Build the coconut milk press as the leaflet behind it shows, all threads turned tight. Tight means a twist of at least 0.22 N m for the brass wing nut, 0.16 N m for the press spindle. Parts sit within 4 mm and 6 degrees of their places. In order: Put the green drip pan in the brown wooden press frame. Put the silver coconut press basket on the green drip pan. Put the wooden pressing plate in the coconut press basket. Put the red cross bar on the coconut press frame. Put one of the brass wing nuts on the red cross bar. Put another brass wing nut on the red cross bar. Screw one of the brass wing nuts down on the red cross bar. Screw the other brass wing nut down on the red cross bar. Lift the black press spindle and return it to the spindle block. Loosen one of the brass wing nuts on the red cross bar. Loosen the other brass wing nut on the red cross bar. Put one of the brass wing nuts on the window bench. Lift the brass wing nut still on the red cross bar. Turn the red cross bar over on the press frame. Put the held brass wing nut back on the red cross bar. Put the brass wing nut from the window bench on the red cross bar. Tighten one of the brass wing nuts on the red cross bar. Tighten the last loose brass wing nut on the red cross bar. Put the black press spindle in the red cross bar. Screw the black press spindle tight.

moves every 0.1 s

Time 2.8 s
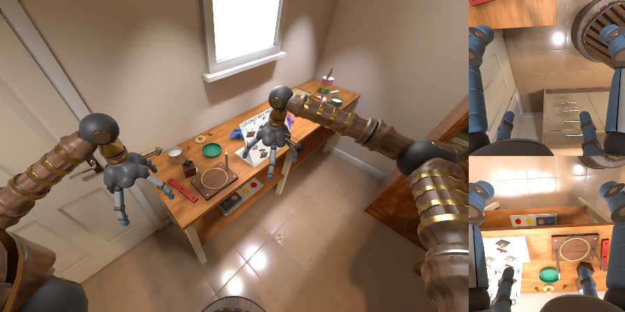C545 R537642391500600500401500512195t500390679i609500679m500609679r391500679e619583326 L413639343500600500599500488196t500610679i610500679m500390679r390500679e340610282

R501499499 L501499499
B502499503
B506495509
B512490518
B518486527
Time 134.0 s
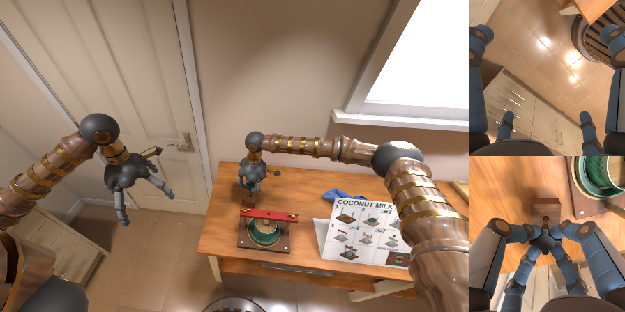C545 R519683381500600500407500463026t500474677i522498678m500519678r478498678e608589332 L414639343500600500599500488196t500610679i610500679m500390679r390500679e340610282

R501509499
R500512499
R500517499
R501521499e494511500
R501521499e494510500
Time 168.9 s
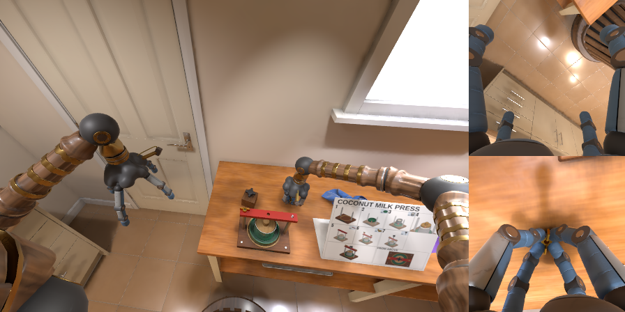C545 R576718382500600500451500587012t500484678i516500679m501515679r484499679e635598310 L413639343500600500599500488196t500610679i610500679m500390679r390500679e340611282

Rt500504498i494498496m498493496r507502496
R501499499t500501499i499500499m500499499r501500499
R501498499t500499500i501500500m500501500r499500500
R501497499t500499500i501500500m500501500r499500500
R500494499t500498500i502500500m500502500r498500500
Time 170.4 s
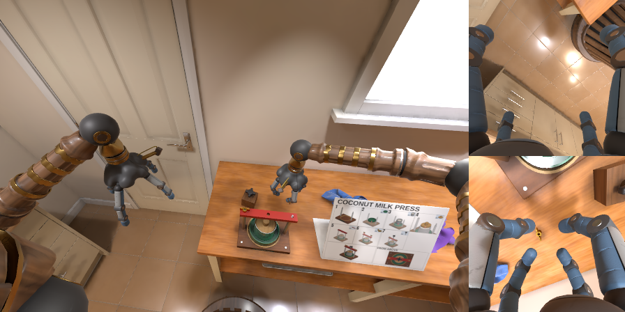C545 R559683372500600501495499600057t500461679i538500679m500538679r461500679e638581311 L413639343500600500599500488196t500610679i610500679m500390679r390500679e340611282

R465454478499523500500e490485512
R464456478499523500500e489485513
R462459477499523501500e485488515
R459463475499523501500e482490517
R456469472499523500500e477490521
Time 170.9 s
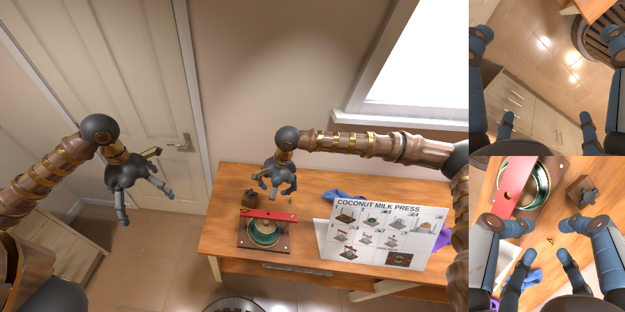C545 R538660360500600501539499592058t500461679i538500679m500538679r461500679e632574318 L413639343500600500599500488196t500610679i610500679m500390679r390500679e340611282

R453478471499524500500e470497524
R450490470500525501500e465503525
R453501471500524501500
R463512476499520500500
R474517483499516501500
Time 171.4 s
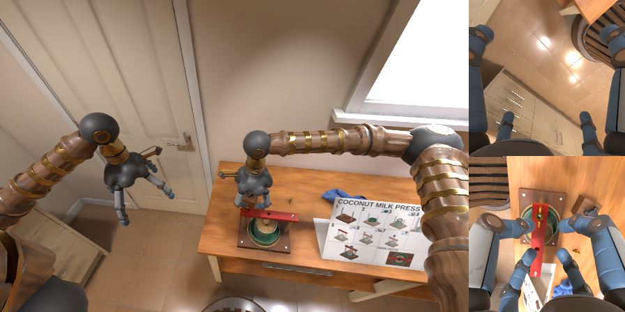C545 R513655345501600500575499566058t500461679i538500679m500538679r461500679e615575330 L414638343500600500599500488196t500610679i610500679m500390679r390500679e341610282

R487518490500510501500
R497513495500505501500
hold
hold
R500499499501500500500
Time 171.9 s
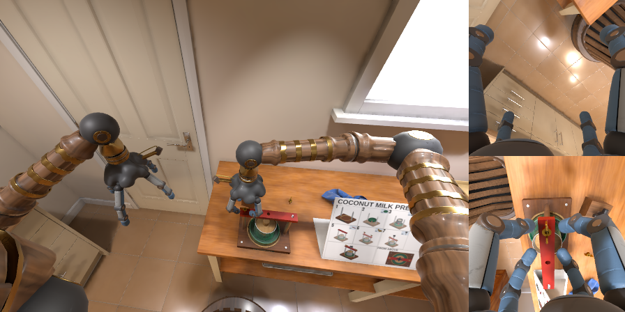C545 R509661343500600500581500558058t500461679i538500679m500538679r461500679e612580332 L414638343500600500599500488196t500610679i610500679m500390679r390500679e340610282

hold
hold
R501506499500497500500t500505500i495500500m500496500r504500500
R502512499500494500500m500495500r505500500e499504500
R501514498t500505500i494500500e499505500
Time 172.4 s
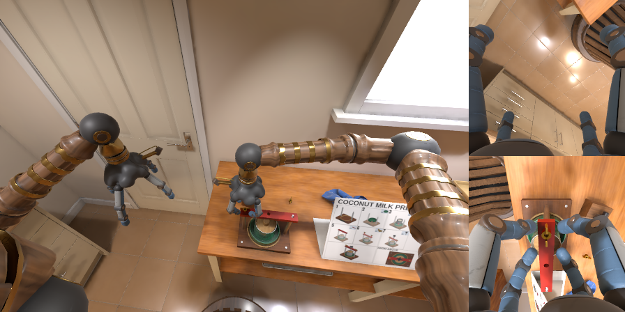C545 R509663343500600500580500561054t500463679i536500679m500537679r462500679e611581332 L414638343500600500599500488196t500610679i610500679m500390679r390500679e341610282

R501512498500498501500t500505500i494500500m500495500r505500500e499507499
R501510499t500505500i494500500m500495500r505500500e500506499
R501506499500500500500t500505500i494500500m500495500r505500500
R501503498t500505500i494500500m500495500r505500500
Rt500505500i494500500m500495500r505500500
